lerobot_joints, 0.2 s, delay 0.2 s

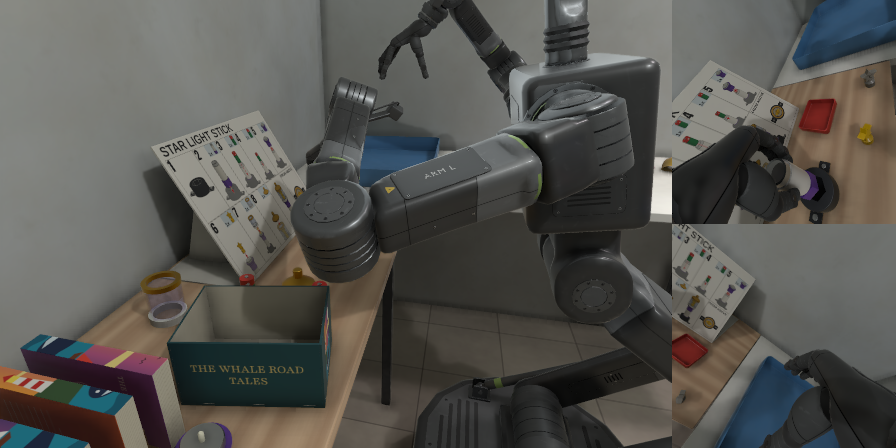R joints 133 85 -75 115 95 -101 30, 375 -403 334, 0 0 -100, 100 0 0, 96, tips 15 -12 123, 21 106 124, 4 106 125, -13 107 122, -28 104 102. L joints 81 31 -63 119 62 -82 34, 450 11 130, 1 -1 -100, -69 72 -1, 29, tips 16 -24 124, 24 -68 125, 6 -69 125, -11 -43 56, -22 -42 51. Torso joints 183. Base. Camera 198 812 415, 28 -88 -39, -96 -29 -3
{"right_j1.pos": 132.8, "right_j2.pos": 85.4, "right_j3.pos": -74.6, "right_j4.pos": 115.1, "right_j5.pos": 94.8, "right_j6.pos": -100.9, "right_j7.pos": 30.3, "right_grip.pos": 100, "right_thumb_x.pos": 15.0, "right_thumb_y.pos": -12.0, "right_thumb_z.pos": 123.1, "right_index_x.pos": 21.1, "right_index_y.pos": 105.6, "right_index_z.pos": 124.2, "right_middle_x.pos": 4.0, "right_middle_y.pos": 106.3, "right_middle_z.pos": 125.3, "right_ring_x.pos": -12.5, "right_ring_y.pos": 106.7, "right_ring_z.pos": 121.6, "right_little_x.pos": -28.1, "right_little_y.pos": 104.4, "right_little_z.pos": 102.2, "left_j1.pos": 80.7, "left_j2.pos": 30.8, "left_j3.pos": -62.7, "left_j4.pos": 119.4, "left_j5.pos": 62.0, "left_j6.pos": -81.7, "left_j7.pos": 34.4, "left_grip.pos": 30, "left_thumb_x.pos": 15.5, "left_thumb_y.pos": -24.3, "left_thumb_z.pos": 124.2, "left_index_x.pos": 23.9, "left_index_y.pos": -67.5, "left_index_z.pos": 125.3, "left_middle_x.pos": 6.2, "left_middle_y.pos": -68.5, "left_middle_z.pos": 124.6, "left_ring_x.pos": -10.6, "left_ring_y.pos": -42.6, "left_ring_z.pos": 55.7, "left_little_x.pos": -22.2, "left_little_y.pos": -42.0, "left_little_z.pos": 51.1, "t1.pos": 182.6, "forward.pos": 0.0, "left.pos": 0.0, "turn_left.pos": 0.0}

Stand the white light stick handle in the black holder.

{"right_j1.pos": 132.8, "right_j2.pos": 85.4, "right_j3.pos": -74.6, "right_j4.pos": 115.1, "right_j5.pos": 94.8, "right_j6.pos": -100.9, "right_j7.pos": 30.3, "right_grip.pos": 100, "right_thumb_x.pos": 14.9, "right_thumb_y.pos": -12.0, "right_thumb_z.pos": 123.1, "right_index_x.pos": 21.1, "right_index_y.pos": 105.6, "right_index_z.pos": 124.2, "right_middle_x.pos": 3.9, "right_middle_y.pos": 106.3, "right_middle_z.pos": 125.3, "right_ring_x.pos": -12.6, "right_ring_y.pos": 106.7, "right_ring_z.pos": 121.6, "right_little_x.pos": -28.2, "right_little_y.pos": 104.3, "right_little_z.pos": 102.2, "left_j1.pos": 79.4, "left_j2.pos": 31.0, "left_j3.pos": -63.1, "left_j4.pos": 118.9, "left_j5.pos": 61.5, "left_j6.pos": -80.8, "left_j7.pos": 34.5, "left_grip.pos": 14, "left_thumb_x.pos": 17.9, "left_thumb_y.pos": -45.3, "left_thumb_z.pos": 118.2, "left_index_x.pos": 22.2, "left_index_y.pos": -56.3, "left_index_z.pos": 122.2, "left_middle_x.pos": 6.1, "left_middle_y.pos": -60.5, "left_middle_z.pos": 121.5, "left_ring_x.pos": -10.3, "left_ring_y.pos": -42.4, "left_ring_z.pos": 55.6, "left_little_x.pos": -21.7, "left_little_y.pos": -42.0, "left_little_z.pos": 51.2, "t1.pos": 182.6, "forward.pos": 0.0, "left.pos": -0.1, "turn_left.pos": 0.0}
